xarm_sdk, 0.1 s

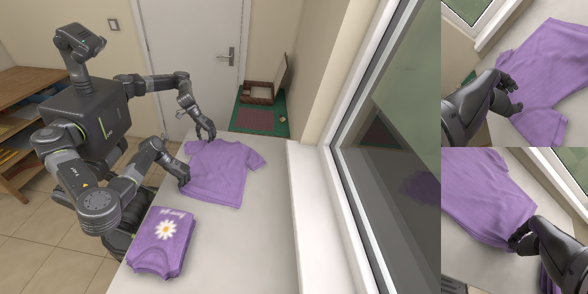R 407 -87 43, -5 -1 -100, 100 2 -5, 0, tips 15 41 125, 21 51 126, 7 53 126, -12 47 122, -27 49 109. L 457 157 92, -4 0 -100, -97 22 4, 33, tips 15 -23 125, 21 -71 126, 4 -71 125, -12 -72 122, -28 -73 109. Base. Camera 666 -626 749, -12 74 -66, 99 16 1
right.set_servo_cartesian([406.6, -87.3, 43.0, -177.1, 0.5, 90.9])
right.set_gripper_position(0)
right.move_thumb(14.7, 41.2, 124.5)
right.move_index(21.4, 51.1, 125.9)
right.move_middle(7.3, 53.1, 126.3)
right.move_ring(-12.5, 47.1, 121.9)
right.move_little(-27.2, 49.0, 109.3)
left.set_servo_cartesian([456.6, 156.8, 91.6, 177.5, -0.3, -103.0])
left.set_gripper_position(293)
left.move_thumb(14.9, -22.7, 124.5)
left.move_index(20.6, -70.6, 125.7)
left.move_middle(3.9, -71.0, 125.4)
left.move_ring(-12.3, -71.7, 121.7)
left.move_little(-27.8, -73.2, 109.1)
base.move(0.0, 0.0, 0.0)

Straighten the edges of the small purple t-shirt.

right.move_thumb(21.7, 85.5, 95.9)
right.move_index(18.5, 24.2, 111.3)
right.move_middle(4.8, 37.8, 117.9)
right.move_ring(-12.4, 47.8, 121.9)
right.move_little(-27.1, 49.8, 109.2)
left.set_servo_cartesian([419.6, 176.2, 85.5, 177.0, 0.1, -100.5])
left.set_gripper_position(294)
left.move_thumb(14.7, -22.8, 124.5)
left.move_ring(-12.2, -71.0, 121.6)
left.move_little(-27.7, -73.3, 109.1)
base.move(-0.1, 0.1, 0.0)
